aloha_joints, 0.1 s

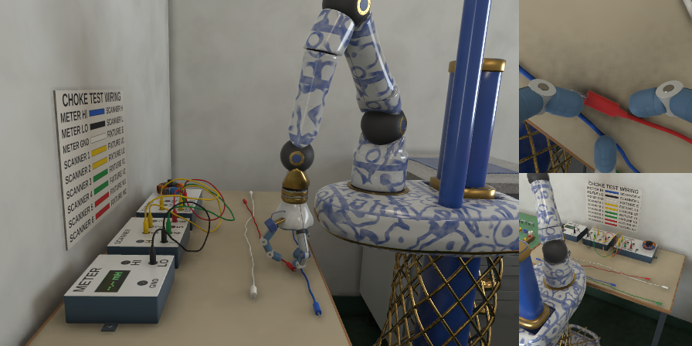R joints -48 35 -14 139 46 10 59, 304 162 818, 1 -2 -100, 37 -93 2, 38, tips 0 -27 133, 24 14 133, -23 13 133. Torso joints 568. Base. Camera 413 1010 1210, -3 -98 -21, -100 3 3
[-0.838, 0.614, -0.249, 2.428, 0.795, 0.167, 1.034, 0.27, 0.000, -0.027, 0.133, 0.024, 0.014, 0.133, -0.023, 0.013, 0.133, 0.568, 0.000, 0.000, 0.000]

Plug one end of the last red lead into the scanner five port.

[-0.811, 0.630, -0.220, 2.424, 0.805, 0.146, 1.021, 0.26, 0.000, -0.027, 0.133, 0.024, 0.014, 0.133, -0.023, 0.013, 0.132, 0.568, 0.000, 0.000, 0.000]
